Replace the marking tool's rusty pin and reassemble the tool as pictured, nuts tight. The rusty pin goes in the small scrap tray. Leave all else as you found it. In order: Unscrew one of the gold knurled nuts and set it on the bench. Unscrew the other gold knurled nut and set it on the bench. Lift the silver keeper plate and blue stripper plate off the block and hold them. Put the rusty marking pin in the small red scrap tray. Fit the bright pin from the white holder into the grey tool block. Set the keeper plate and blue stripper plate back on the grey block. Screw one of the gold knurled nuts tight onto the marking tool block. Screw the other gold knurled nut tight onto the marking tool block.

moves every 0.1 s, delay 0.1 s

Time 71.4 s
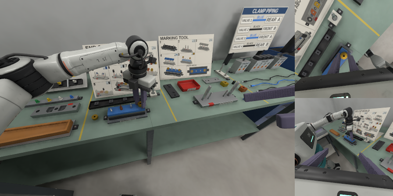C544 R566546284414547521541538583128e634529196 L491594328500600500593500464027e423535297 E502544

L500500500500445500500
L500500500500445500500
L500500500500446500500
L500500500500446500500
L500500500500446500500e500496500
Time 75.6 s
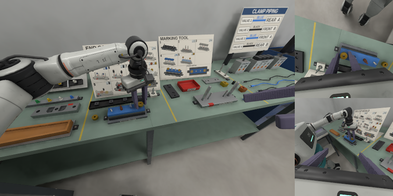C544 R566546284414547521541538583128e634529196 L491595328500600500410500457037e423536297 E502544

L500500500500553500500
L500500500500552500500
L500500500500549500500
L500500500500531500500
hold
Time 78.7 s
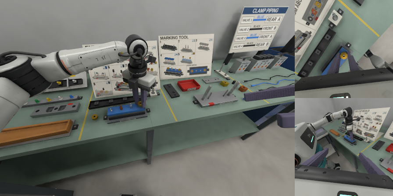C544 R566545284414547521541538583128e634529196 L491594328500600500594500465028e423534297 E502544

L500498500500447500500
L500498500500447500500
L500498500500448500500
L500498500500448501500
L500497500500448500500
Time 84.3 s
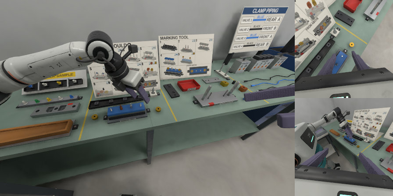C544 R566545284414547521541538583128e634529196 L490583328539589524574485434065e392540283 E502544

L471500494513527491500
L472499494513526491500
L473499494512525491500
L477500494510522492500
L484500496507515495500
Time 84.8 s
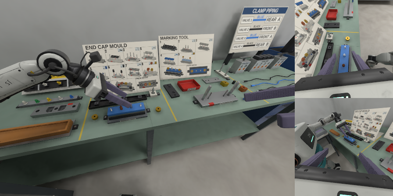C544 R566545284414547521541538583128e634529196 L474583324564574519532496405065e374547262 E502544

L492500498504509497500
L497500499502504499500
hold
hold
hold
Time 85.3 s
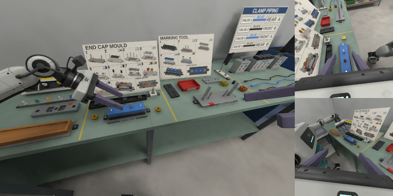C544 R566545284414547521541538583128e634529196 L471582323569571515521500402065e373548260 E502544

L504509501
L508519502
L510523503
L510523502
L507519501e503504503
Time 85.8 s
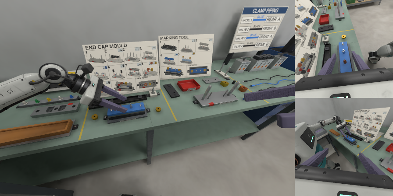C544 R566545284414547521541538583128e634529196 L475592324569571515521500402065e375551262 E502544

L503515501e501501501
L500513501
L500512500
L500507500
hold
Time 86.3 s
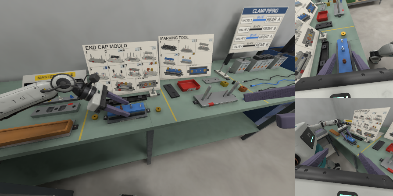C544 R566546284414547521541538583128e634529196 L476598325569571515521500402065e375553262 E502544

hold
L500500500500500500460
L500500500500500500460
L500500500500500500460
hold
L500500500500500500460
L500500500500500500460
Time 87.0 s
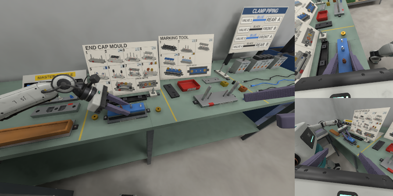C544 R566546284414547521541538583128e634529196 L476599325569571515521500402045e375553262 E502544

L500500500500500500490
L500500500500500500490
L500500500500500500490
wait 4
R494502509501501499500 L500491500
R487504520501502498500 L500483500
R480507530501502496500 L500476500
R475508537502503495500 L500474500
R471509540502504495500 L500475500
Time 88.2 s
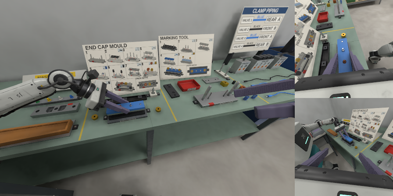C544 R559548294417550524545535582128e637533211 L476592324569571515521500402045e375550263 E502544

R468510539502504495460 L499476500
R465511536503504495460 L497474499
R463511534503504495460 L492472498
R460511530502503496460 L474478494
R458512527502503496460e484508548 L456487490
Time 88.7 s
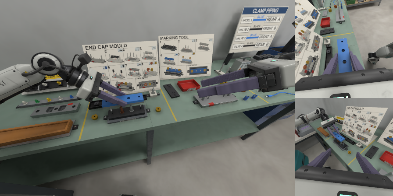C544 R540554314424557531553527580083e634544241 L473579324569571515521500402045e373546260 E502544

R456513524502504495460 L447494489
R456513521503504495472 L446498488
R456516518502503496500 L446500488
R455516515502503496500 L446499489
R453517510502504495500 L450499489
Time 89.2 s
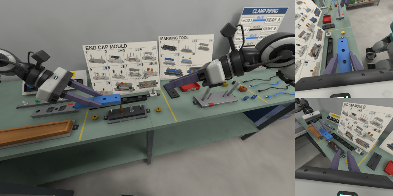C544 R516562326430562536559521578027e620547265 L444578318569571515521500402045e364542239 E502544

R453518506503504495500 L457498491
R454519502503504495500 L470498493
R455520499502504495500e459498532 L483499496
R455521496502504494500 L492500498
R457522493503504493500
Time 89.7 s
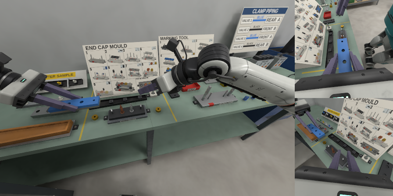C544 R490572328439567543565512575027e599547284 L427578314569571515521500402045e363539231 E502544

R460522488503504494500
R466520486503504494500 L500498499
R475516488502504495500
R484510492502503497500
R492505496
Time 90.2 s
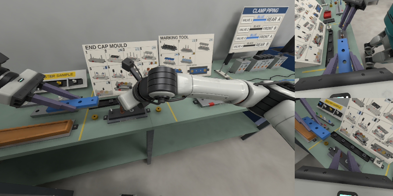C544 R471582322450571550571501570027e578548292 L427577314569571515521500402045e363539231 E502544

R498502498500500499500
R500500499
hold
hold
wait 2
R496507504
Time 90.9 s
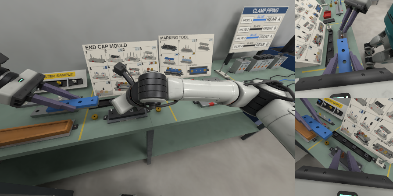C544 R470583321451571551572500570027e577548292 L427577314569571515521500402045e363539231 E502544

R492514507
R492517507
R494517505500499501500
R497515503
R499515501
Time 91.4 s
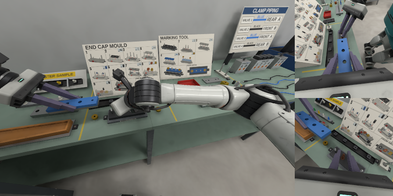C544 R466590324450571550571500570027e575553292 L427577314569571515521500402045e363539231 E502544

R500515500
R500513500
R501507500
hold
hold
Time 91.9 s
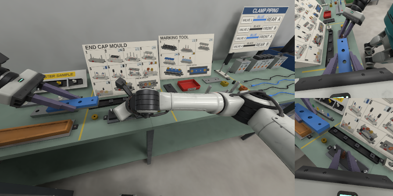C544 R466596325450571550571500570027e575556291 L427577314569571515521500402045e363539231 E502544

R500500499500500500473
hold
hold
hold
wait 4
R500490500e499491502
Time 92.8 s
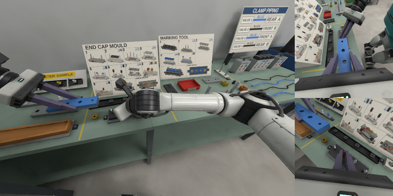C544 R466596324450571550571500570012e575556291 L427577314569571515521500402045e363539231 E502544

R500480501
R503471502
R507465504500501500500
R516462512500504500500
R525465521500507500500
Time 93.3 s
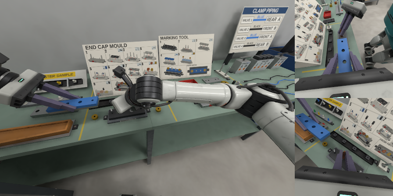C544 R470581327451571551573500568012e576547293 L427577314569571515521500402045e363539231 E502544

R534477531500511500500
R539489536500514500500
R541496537500515500500
R543499537501516500500e516495495
R545500536501517500500
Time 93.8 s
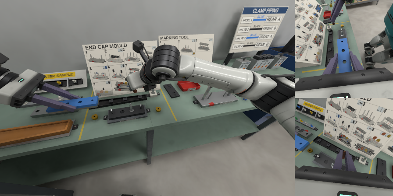C544 R488574344464571560586501551012e586543290 L427577314569571515521500402045e363539231 E502544

R545499535500516500500
R546499534500516500500
R547500532500517500500
R548500530501517499500
R548500529501516499500
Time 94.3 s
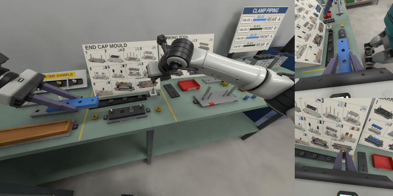C544 R514574363484571569598501521012e592542288 L427577314569571515521500402045e363539231 E502544

R549500528500517500500
R550499526500517500500
R551499524500517500500
R552499523501518500500
R552501522501518500500
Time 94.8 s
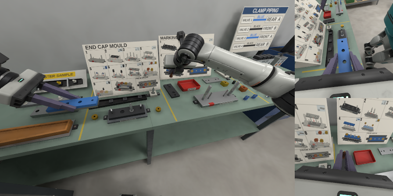C544 R541574378507571570599501489012e595542286 L427577314569571515521500402045e363539231 E502544

R550504521500517499500e501496499
R543514518500514499500
R534524514501510500500
R521526509
R510520505500501500500
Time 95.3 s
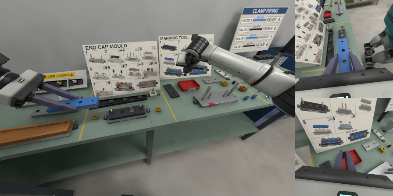C544 R564583388525571566593500464012e596544286 L427578314569571515521500402045e363539231 E502544

R503511501
R500504500
hold
hold
hold
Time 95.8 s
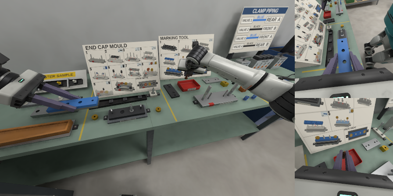C544 R566587389525571566593500464012e596546286 L427577314569571515521500402045e363539231 E502544

hold
hold
R499499499
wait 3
R502512497
R503524495
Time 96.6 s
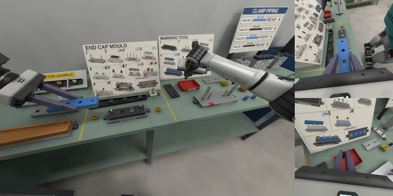C544 R565589388525571566593500464012e596547285 L427577314569571515521500402045e363539231 E502544

R503529496
R501526498
R500520499
R500512500
R500505500
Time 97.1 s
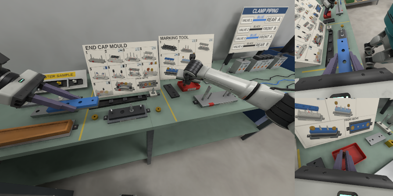C544 R566601387525571566593500464012e597552284 L427577314569571515521500402045e363539231 E502544

hold
hold
R501500499500500500522
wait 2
R500500500
R500498500
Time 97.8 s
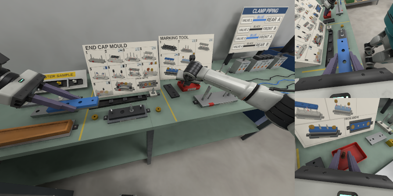C544 R566601387525571566593500464034e597553284 L427577314569571515521500402045e363539231 E502544

R500491500
R500483500
R498478499
R496474498
R490467496500498500500
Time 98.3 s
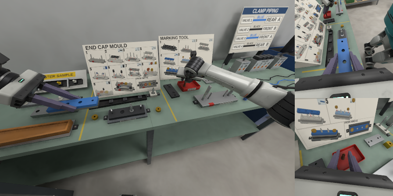C544 R566594387525571566593500464034e597549285 L427577314569571515521500402045e363539231 E502544

R482463494500495500500
R469473492500487500500
R458488491500479500500
R455496489500475500500
R453499486500475500500e507498496
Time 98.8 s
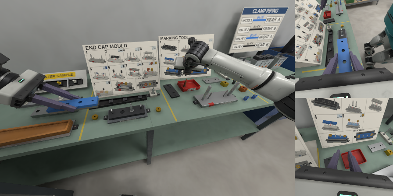C544 R550581383508571570599500488034e599545284 L427577314569571515521500402045e363539231 E502544

R453500481500475500500e507498496
R454500477500475500500e506503496
R455500473500475501500e506504496
R456500471500475501500
R459504470500477500500
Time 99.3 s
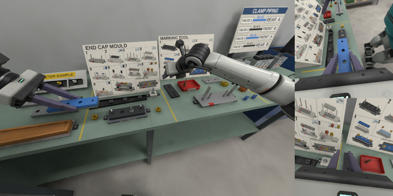C544 R524581371475570567594500535034e601546282 L427578314569571515521500402045e363539231 E502544

R464509472500481500500
R475513481499489500500
R486514491
R494510496500499501500 L500498500
R498504498
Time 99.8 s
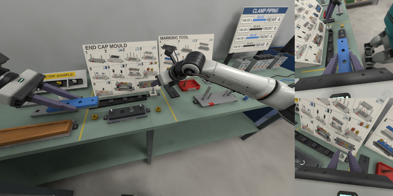C544 R510586361461571559583500555034e600549283 L427577314569571515521500402045e363539231 E502544

hold
hold
R497508505
R495515509
R495517508
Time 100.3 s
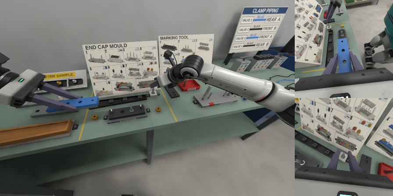C544 R509590362461571559583500556034e599551283 L427577314569571515521500402045e363539231 E502544

R496516505
R498516503
R499515501
R500513500
R500512500
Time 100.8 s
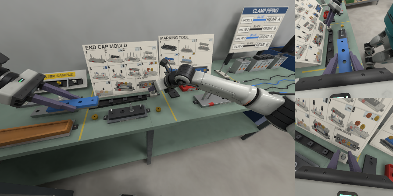C544 R507598364461571559583500556034e597555283 L427577314569571515521500402045e363539231 E502544

R500507500
hold
R500500499
R501500499500500500466
hold
hold
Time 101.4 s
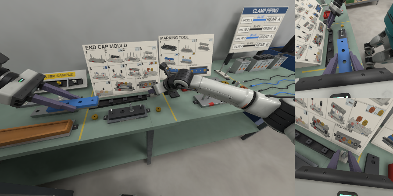C544 R507601364461571559583500555034e597556283 L427577314569571515521500402045e363539231 E502544

hold
hold
hold
hold
hold
R500491500
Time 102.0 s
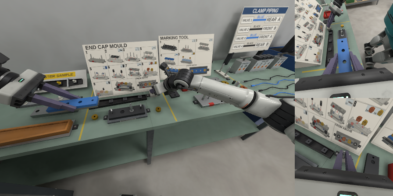C544 R507601364460571559583500556011e597556283 L427577314569571515521500402045e363539231 E502544

R500481500
R500470500e500482504
R499463498
R492459491
R483460481500498500500
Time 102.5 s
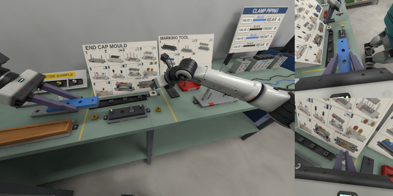C544 R507587363461571559583500555011e597548285 L427577314569571515521500402045e363539231 E502544

R474474470500496499500
R467488462500495500500
R463497458500495500500
R463499458500494500500
R463500458500494500500
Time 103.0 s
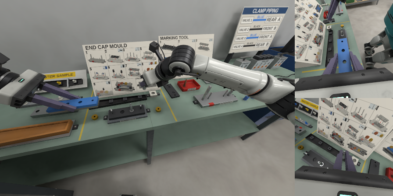C544 R490577345457571556579500562011e590545289 L427577314569571515521500402045e363539231 E502544

R463500458499495500500e477497509
R463502458499495500500e474496509
R464506462500495500500
R471522480500496501500
R480536497
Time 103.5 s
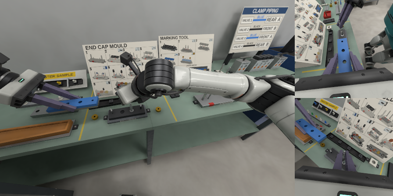C544 R470579323451571551572500569011e576546293 L427577314569571515521500402045e363539231 E502544

R489535504
R496525502
R500513501
R501505501
hold
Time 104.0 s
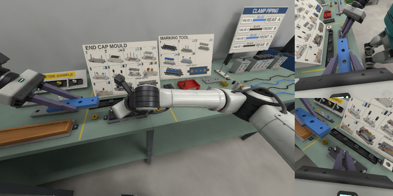C544 R466593325450571551572501570011e574553292 L427577314569571515521500402045e363539231 E502544

hold
R500499499
hold
R500500499
R500503500
R500506499
R500507499
